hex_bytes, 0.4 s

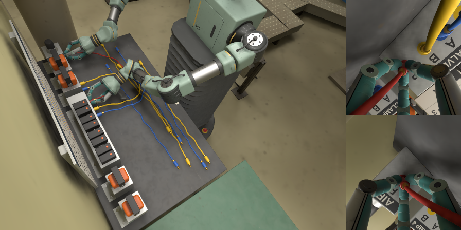R -417 910 804, -85 34 -40, 50 29 -81, 9, tips 0 -12 146, 12 6 146, -10 7 147. L -247 911 541, -71 34 -61, 54 -29 -79, 9, tips 0 12 146, 11 -5 146, -12 -7 146. Base. Camera 962, 13 87 47, 99 -15 0

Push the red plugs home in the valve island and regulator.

81B8037DC800800800D8A80080080080080080080080080081B7FB7D9800800800DF28008008008008008008008008008097FF802
